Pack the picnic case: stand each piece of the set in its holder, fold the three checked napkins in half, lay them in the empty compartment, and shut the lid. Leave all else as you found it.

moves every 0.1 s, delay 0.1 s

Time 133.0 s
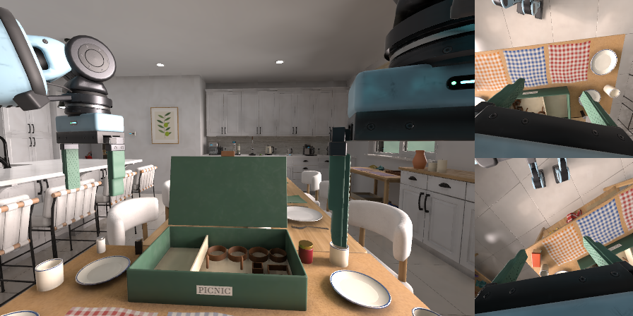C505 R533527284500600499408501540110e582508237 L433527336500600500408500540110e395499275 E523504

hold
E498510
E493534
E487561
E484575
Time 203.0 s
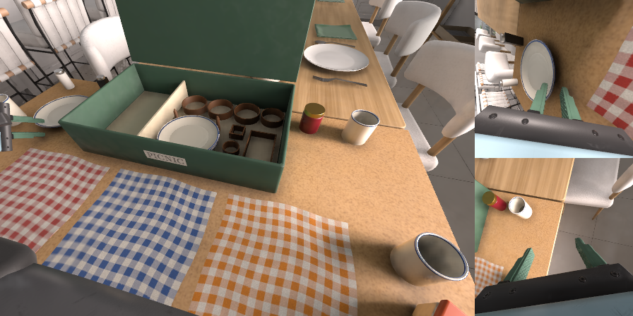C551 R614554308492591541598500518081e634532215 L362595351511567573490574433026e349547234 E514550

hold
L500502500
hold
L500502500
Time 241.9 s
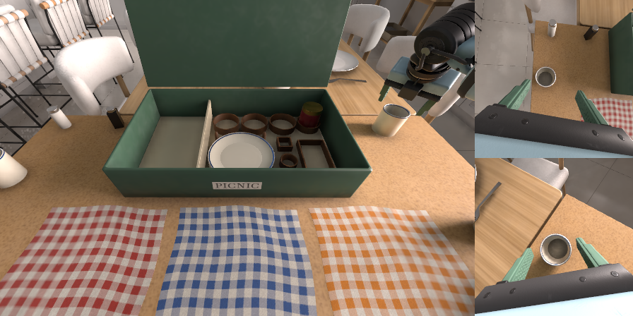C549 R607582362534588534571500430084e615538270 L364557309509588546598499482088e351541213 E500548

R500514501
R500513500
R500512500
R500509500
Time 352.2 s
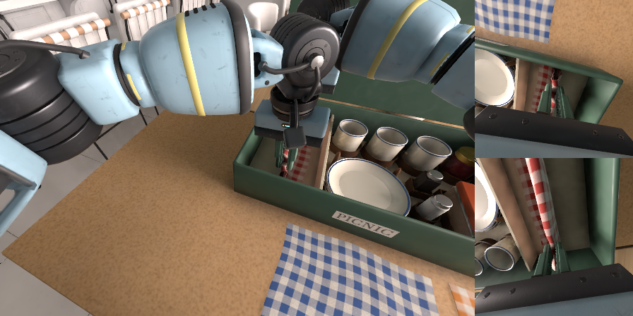C549 R538583351508600497408509539010e578532289 L522582311508600497408508539010e443533291 E500548

R493511504501500502500 L492510503501500502500
R493511504501500502500 L492511504
R493511503501500502500 L493511503500500502500
R493511503501500502500 L493511503501500502500
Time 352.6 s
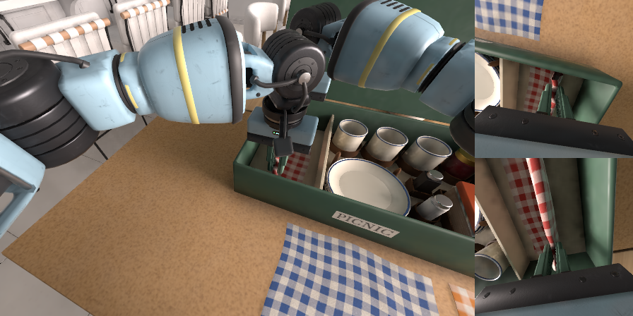C549 R535588353505600498408505539010e576535290 L518587312505600498408506539010e441535291 E500548

R493511503501500502500 L494511503501500502500
R493511503501500502500 L493512503501500502500
R494511503501500502500 L494511502501500502500
R495509502 L495509502
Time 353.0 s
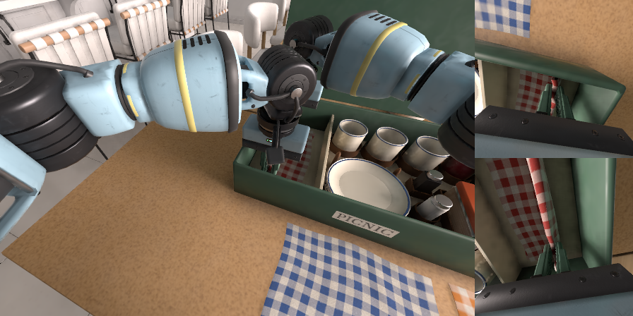C549 R532593354502600499408502539010e575538290 L515592313502600499408502540010e440537291 E500548

R496507502501500501500 L496507502500500501500
R497505501500500501500 L497505501500500501500
hold
hold
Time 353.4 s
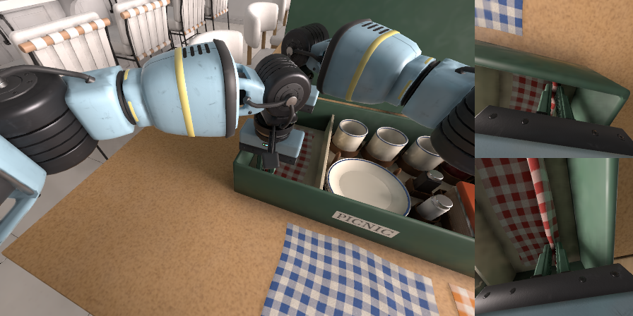C549 R531596354500600500408500539010e574540290 L514595314500600500408501540010e439539291 E500548

L500500500
hold
R500500500500500500516 L500500500500500500516
hold
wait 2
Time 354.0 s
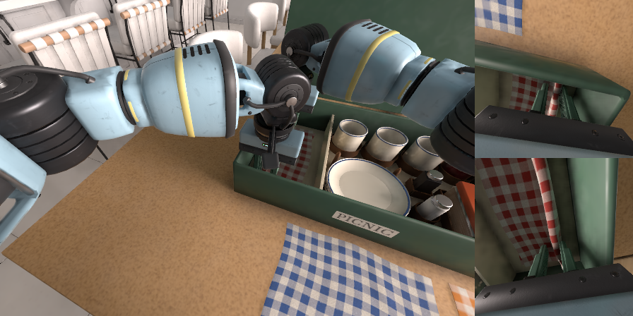C549 R530596354500600500408500539026e574540290 L514595314500600500408501539026e439539291 E500548

hold
hold
R498495501 L498495501
R496491502 L496491502
R496489501 L496489502
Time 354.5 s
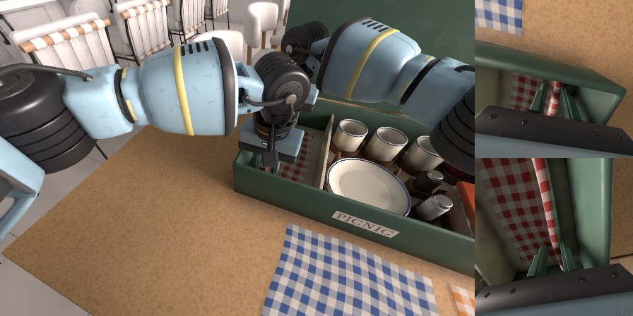C549 R530595355500600500408500539026e573539290 L513594314500600500408501539026e439538291 E500548

R498489501 L498489501
R500488501 L499488500
R500487500 L500487499
R501484498 L502484499
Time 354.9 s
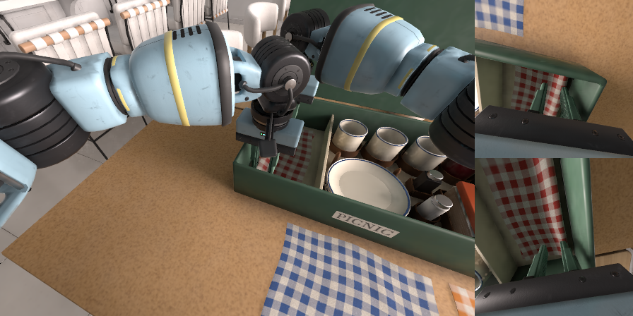C549 R529590355500600500408500539026e572537291 L512588315500600500408501539026e438536291 E500548

R503480497 L503479498
R505472497 L504472496
R505465495500500500503e505480496 L506465495500500500503
R504465491e508479495 L505465492e506480495
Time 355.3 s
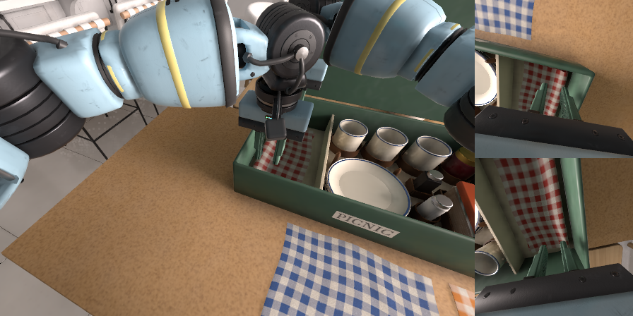C549 R531579354500600500408500539027e573532290 L514578313500600500408501540028e439531290 E500548

R504470486500500500505 L503470486500500500505e503481496
R502479478 L501479478e496486497
R499489470500500500505 L499489470500500501505
R497495464 L497495465
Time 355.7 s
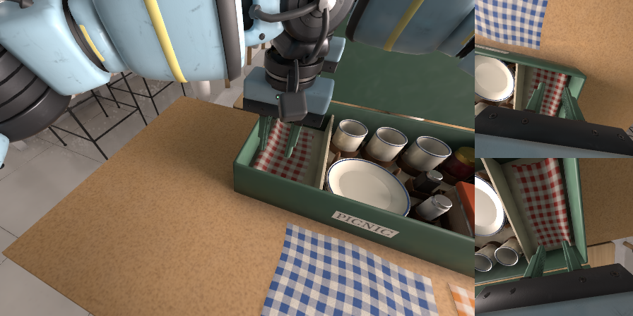C549 R532568346500600501408500539039e579525287 L515567306500600500408500539039e440523289 E500548

R497498461499500500505 L497498462500500500505
R496499460 L497499461
R496499461499500500504 L496499461499500500504
R496499464 L497499464
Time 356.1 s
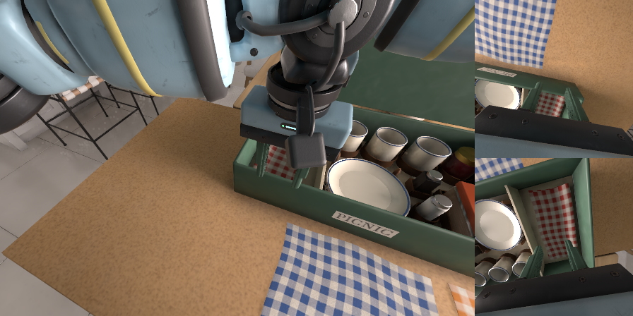C549 R530566329500600501408500539048e590524283 L513565289500600500408500539048e436521289 E500548

R497500468 L498499468e498493498
R498500475e510496494 L498499476
R499500484 L498499484
R499500492 L499500492
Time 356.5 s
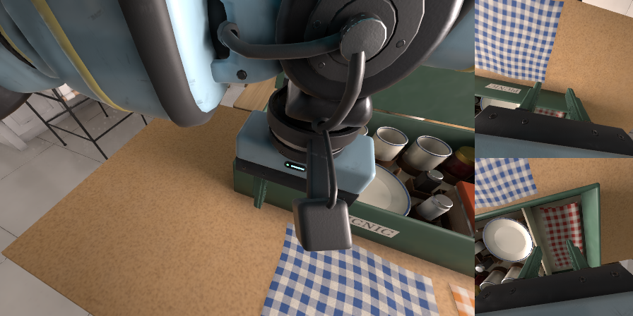C549 R529566317500600501408500539048e596523280 L512565276500600500408500539048e436519288 E500548

R499501497499500500503 L500501498500500500503
R500500500
hold
hold
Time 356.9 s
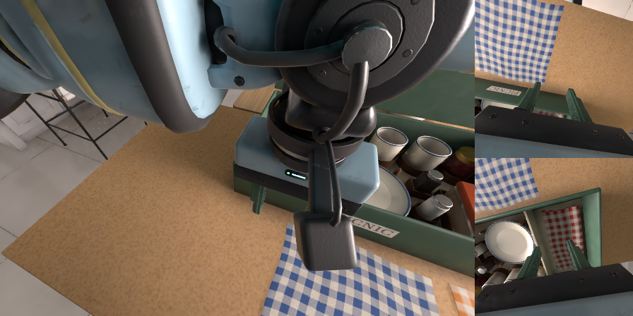C549 R529566315500600500408500539051e597522280 L512565275500600500408500539051e436518288 E500548

hold
B497499500
B487496500
B474491500
B462486500
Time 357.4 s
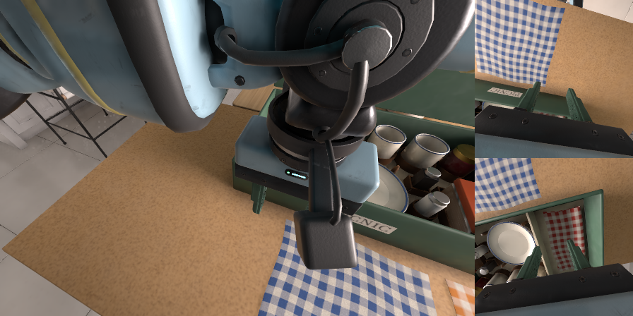C549 R529566315500600499408501539051e597522280 L512565275500600499408501539051e436518288 E500548

L501498497 B453483500
B447481500
B445481500
B445481500
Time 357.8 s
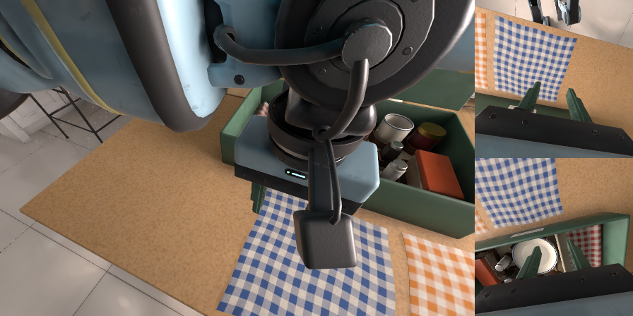C549 R529566315500600500408500539051e596522283 L512565275500600500408500539051e435518291 E500548

B450482500
B458485500
B469489500
R499501502500500500500 B481493500
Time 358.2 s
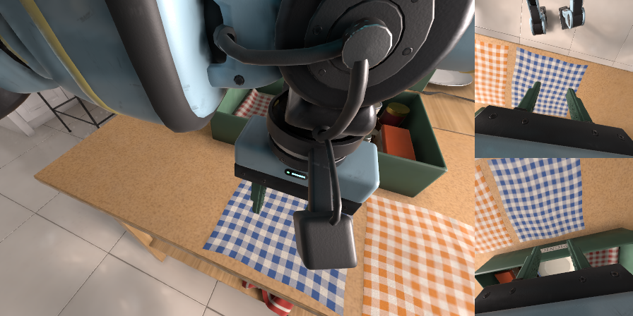C548 R529566316500600500408500539051e596522282 L512565275500600500408500539051e435519290 E500548

hold
hold
hold
hold
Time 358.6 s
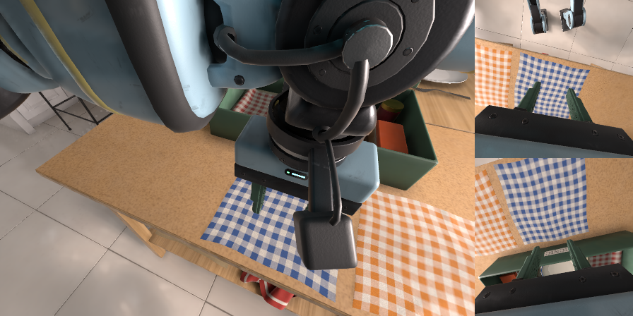C549 R529566315500600500408500539051e597522279 L512565275500600500408500539051e436518287 E500548

hold
hold
hold
R501508500 L500508500
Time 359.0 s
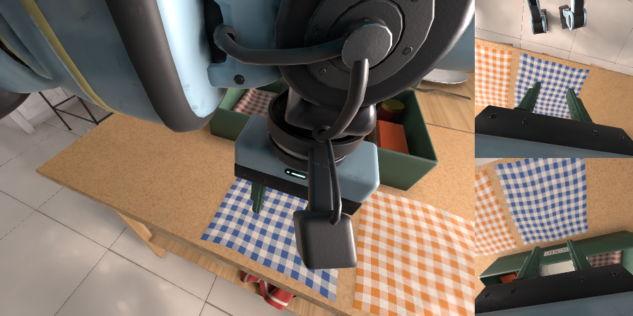C549 R529566315500600500408500539051e597522280 L512565275500600500408500539051e436518288 E500548

R502516500 L500516500
R502524500 L501524500
R502530500 L501529500
R503532499 L500532500
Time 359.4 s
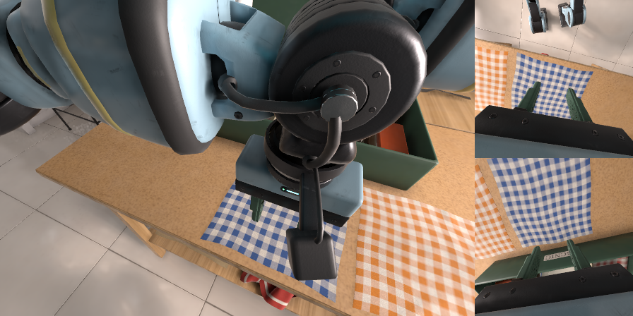C549 R530574315500600500408500539051e598526280 L512573275500600500408500539051e436522289 E500548

R503532500 L500532500
R503532500 L501532500
R502531500e504512500 L501531500e501514502
R501528500 L500528500e503510501
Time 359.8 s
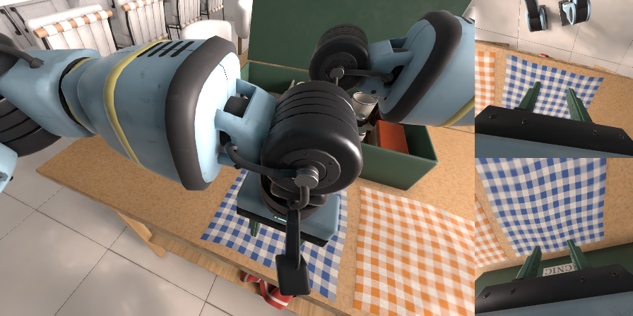C549 R531588315500600500408500539051e600533281 L513587275500600500408500539051e436530291 E500548

R501525500 L499526500e502511501
R500519500 L500519500500499500500e502511501
R500513500 L500512500
R500507500 L500506500
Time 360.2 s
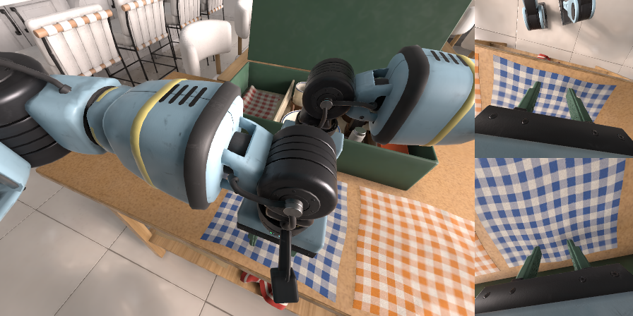C549 R531598315500600500408500539051e601537281 L513597275500600500408500539051e437535291 E500548

hold
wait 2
R500500500 L500501500
R500502500 L500502500
R500503500 L500503500
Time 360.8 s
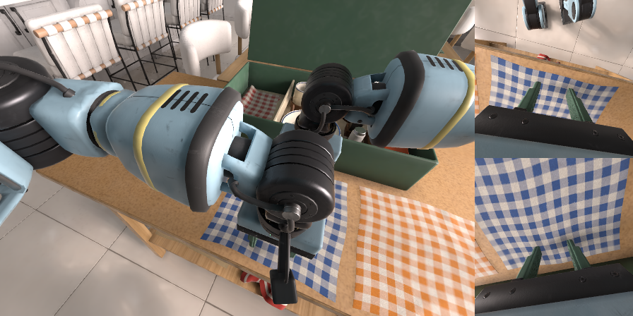C549 R531599315500600500408500539051e601538281 L513598275500600500408500539051e437536291 E500548

R500503500 L500503500
R500503500 L500503500
R500503500 L500502500
R500503500 L500502500
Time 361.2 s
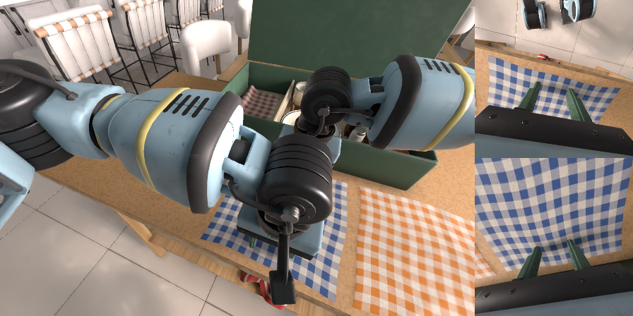C549 R531601315500600500408500539051e601539281 L513600275500600500408500539051e437537291 E500548

R500503500 L500503500
R500503500 L500503500
R500504500500500500497 L500503500
R500504500500500500504 L500503500500500500494
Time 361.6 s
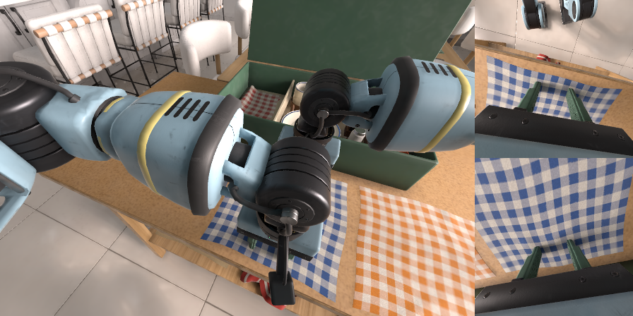C549 R531602315500600500408500539051e601540281 L513600275500600500408500539051e437537292 E500548

hold
R499503500500500501490
R499503500500500501490
R499503500500500501504 L499503501500500501495
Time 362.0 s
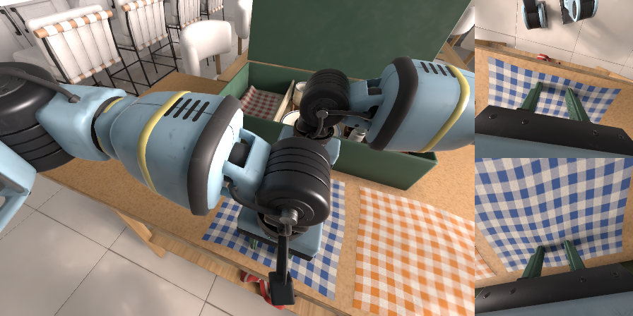C549 R531602315501600500408501539037e600540281 L513600275500600500408500539046e437538292 E500548

hold
L499503501
hold
R501503500500500500496 L499503501500500500495
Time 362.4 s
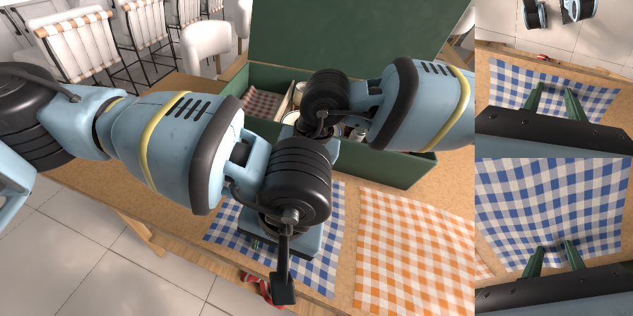C549 R531602315500600500408500539041e600540281 L513600275500600500408500539042e437538292 E500548

hold
R500503500
hold
R499504500500500501495 L499502500500500501495
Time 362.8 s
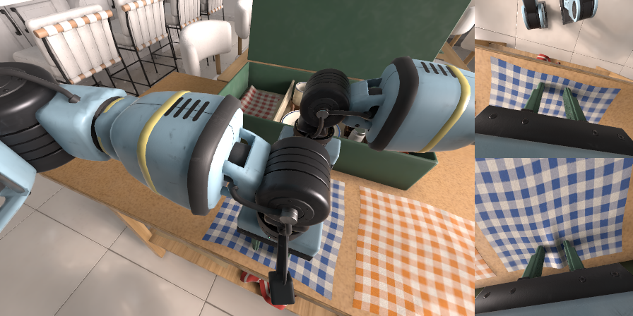C548 R531602315500600500408500539038e600540281 L513600275500600500408500539038e437538292 E500548

hold
R499503500 L500503501
L499503501
R499503501500500500495 L499503501500500500496
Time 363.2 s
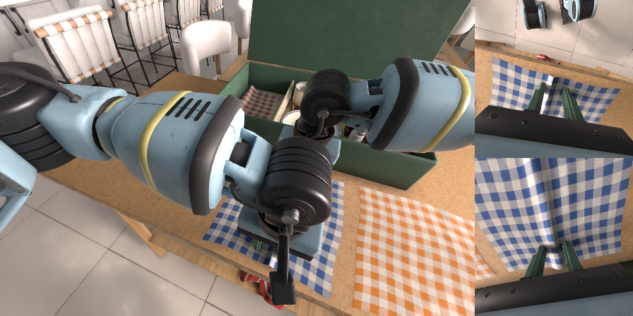C549 R531602315500600500408500539034e601540281 L513600275500600500408500539033e437538292 E500548

hold
hold
hold
R499503500500500501495 L499503500500500501494
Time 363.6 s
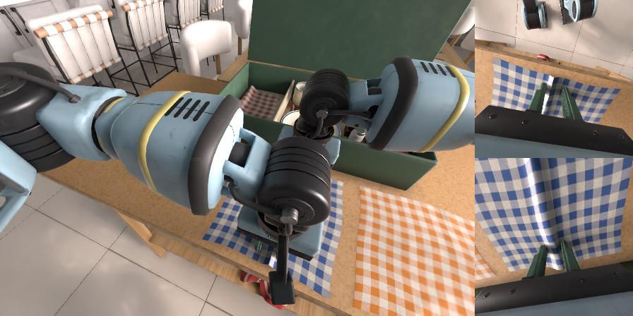C548 R531602315501600500408501539029e600540281 L513600275500600500408500539030e437538292 E500548

hold
hold
hold
R499504500500500500496 L499503501500500500496
hold
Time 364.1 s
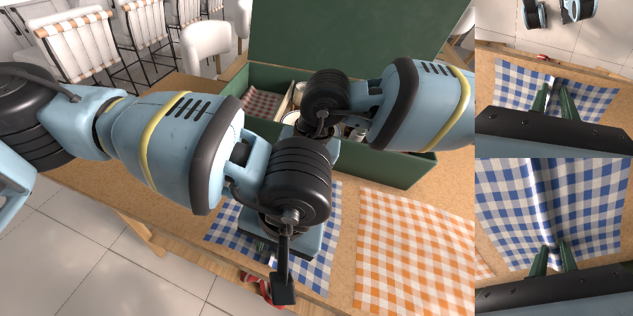C549 R531602315500600500408500539024e600540281 L513600275500600500408500539024e437538292 E500548

R499503500
hold
R500503500500500501494 L499503501500500501495
hold
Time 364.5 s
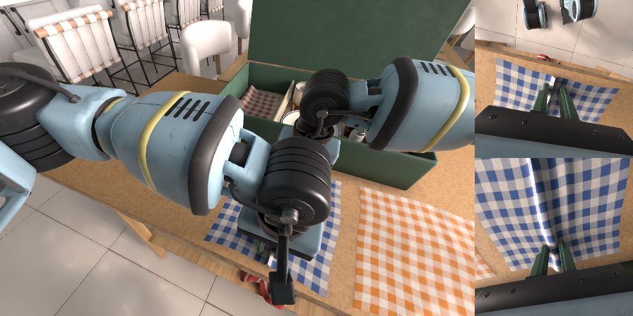C549 R531602315500600500408500539016e600540281 L513600275500600500408500539017e437538292 E500548

hold
R499504501
R499504501500500500496 L499503500500500500495
hold
R499503500
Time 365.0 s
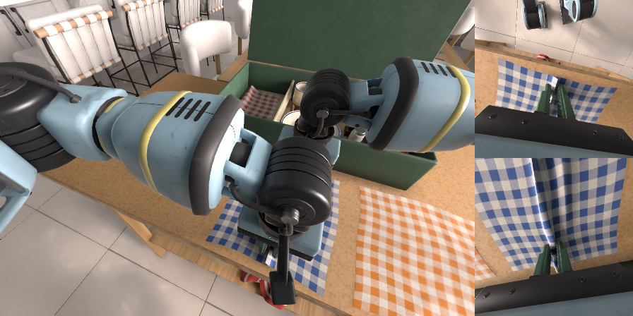C548 R531602315500600500408500539013e600540281 L513600275500600500408500539013e437538292 E500548

hold
R500503500500500501496 L499503501500500501496
hold
hold
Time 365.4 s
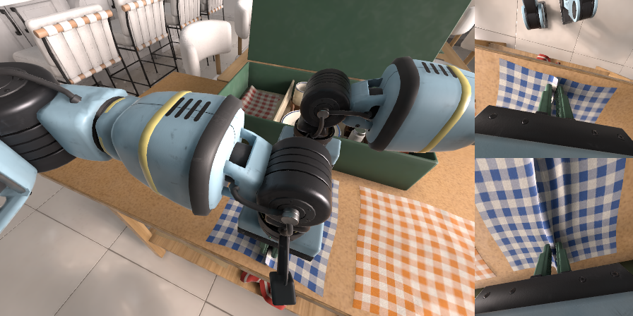C549 R531602315500600500408500539011e601540281 L513600275500600500408500539009e437538292 E500548

hold
R499504500500500500496 L498503501500500500497
L498503501500500500504
L498503501500500501490
R499503501
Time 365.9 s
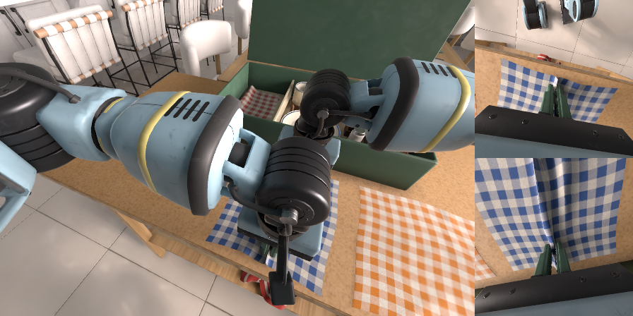C548 R531602315500600500408500539010e600540281 L513600275501600500408501539005e437538292 E500548

hold
hold
L498504501
hold
L498503501
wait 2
R499502500 L498501501
R499499500 L498499501
R499496500 L499496501
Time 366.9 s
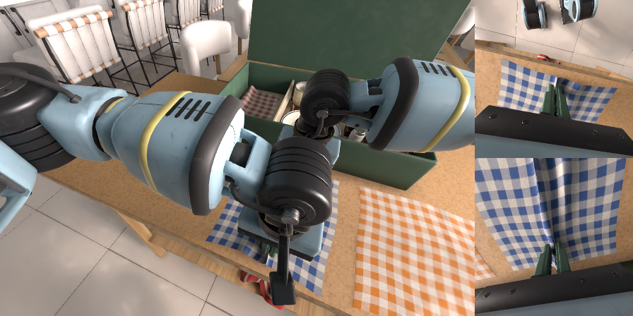C549 R531602315500600500408500539010e600540281 L513600275500600500408500539002e437538292 E500548

R500492500 L500492500
R500488500 L500488500
R500485500 L500485500
R500483500 L500483500
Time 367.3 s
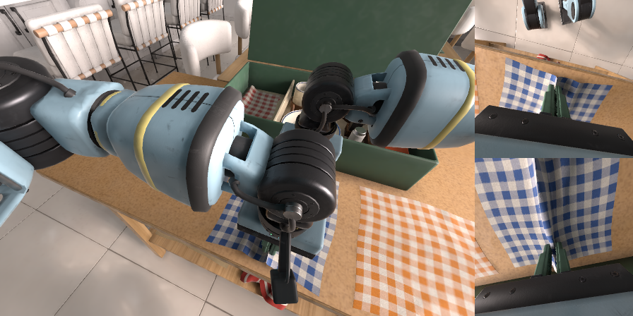C549 R531598315500600500408500539010e601538281 L513597275500600500408500539002e437536291 E500548

R500481500 L500480500
R501477500 L500478500
R500474500 L500475500
R500472500 L500472500
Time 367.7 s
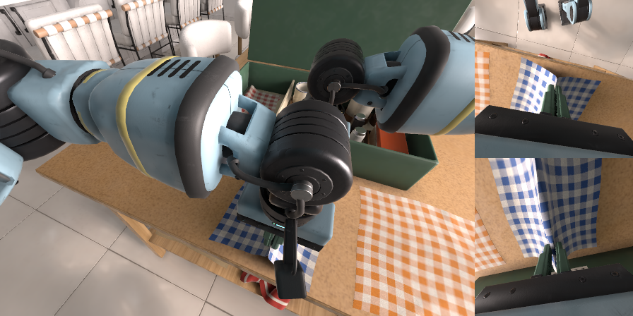C549 R531590315500600500408500539010e601534280 L513588275500600500408500539002e436531291 E500548

R500471500 L500471499
R500469499e497482498 L500468500e500492499
R499467499 L500467500e500479495
R498467501 L499468500
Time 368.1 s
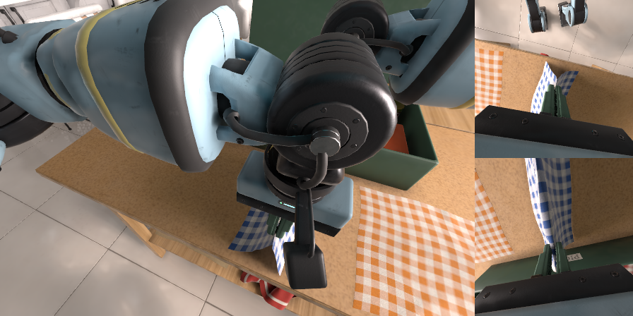C549 R531576315500600500408500539010e600528280 L512575275500600500408500539002e436526290 E500548

R498468501 L498469502
R496471503 L496470504
R493471504 L493470504
R491472505 L491473505
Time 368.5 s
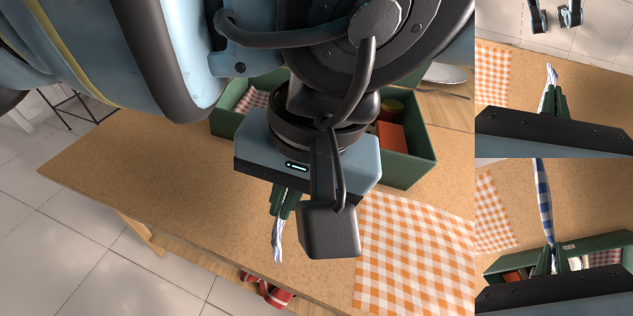C549 R530563316500600500408500539010e597521280 L511561276500600500408500539002e435517288 E500548

R489475506 L490475506
R488477508 L488477508
R488480508 L487480508
R487483508 L487483508
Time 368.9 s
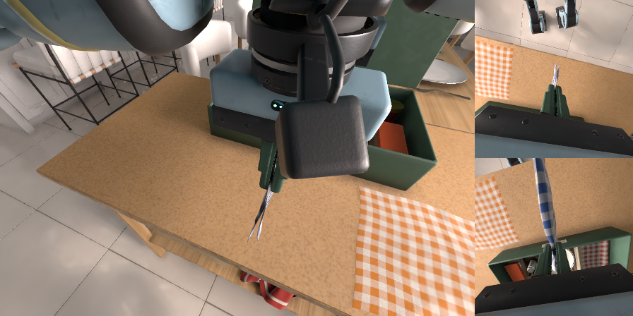C549 R526551319500600500408500539010e590516281 L507550279500600500408500539002e432513286 E500548

R488486508 L488486508
R490489507 L490489507
R492492505 L491492505500500500500e492495497
R494494503 L494494503
